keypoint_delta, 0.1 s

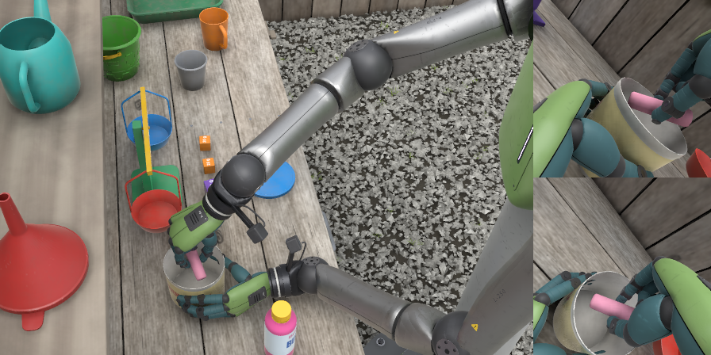R -123 1022 688, -4 100 8, -90 0 -43, 9, tips 16 29 124, 15 61 126, 6 45 63, -10 43 56, -22 42 51. L -114 1079 685, -88 14 45, 46 5 89, 96, tips 20 10 123, 23 -109 123, 5 -106 125, -12 -104 121, -28 -100 105. Camera 1129, 1 75 66, 100 -1 0

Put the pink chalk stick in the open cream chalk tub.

R500528500492500496508500504t501508498i501491498m500500500r500499500l501499501 L500503499497500494505503509t500451499i498533506m498515501r500508502l500499500
